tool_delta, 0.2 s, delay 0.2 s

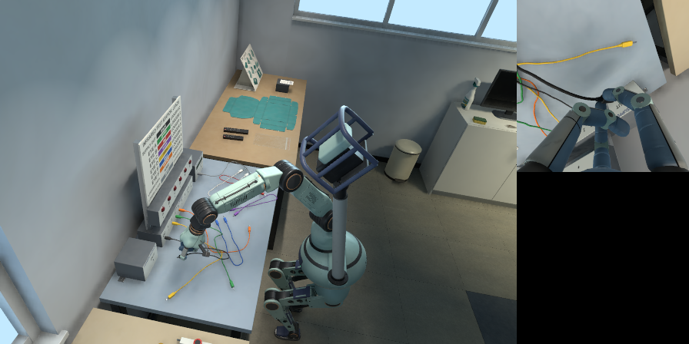R -180 1095 853, -30 96 -2, -94 -29 -17, 17, tips 0 27 105, 11 2 144, -12 3 144. Base. Camera 1236, 6 61 79, 100 -10 0

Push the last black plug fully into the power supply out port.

R472539591470487532485t500500500i488498494m514497493
